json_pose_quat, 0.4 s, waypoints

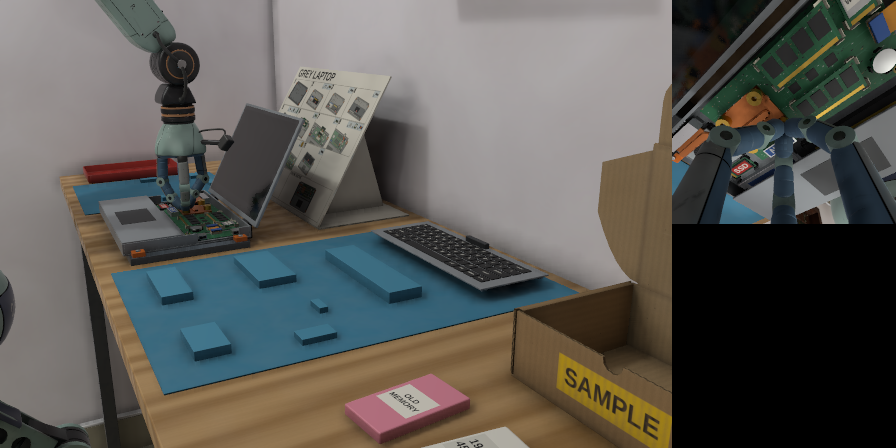R 356 14 41, -1 0 -100, -94 -35 1, 0, tips 0 -8 145, 8 4 145, -7 3 145. Base. Camera 99 -1183 345, 41 87 -28, 90 -43 -2
{"arm": {"position": [0.356, 0.014, 0.041], "rotation": [0.004, 0.821, -0.571, -0.004], "gripper": 0.000, "thumb": [0.000, -0.008, 0.145], "index": [0.008, 0.004, 0.145], "middle": [-0.007, 0.003, 0.145]}, "base": [0.000, 0.000, 0.000]}

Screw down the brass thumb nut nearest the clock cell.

{"arm": {"position": [0.358, 0.014, 0.044], "rotation": [0.002, 0.935, -0.355, -0.002], "gripper": 0.017, "thumb": [0.000, -0.016, 0.146], "index": [0.014, 0.008, 0.147], "middle": [-0.014, 0.008, 0.146]}}
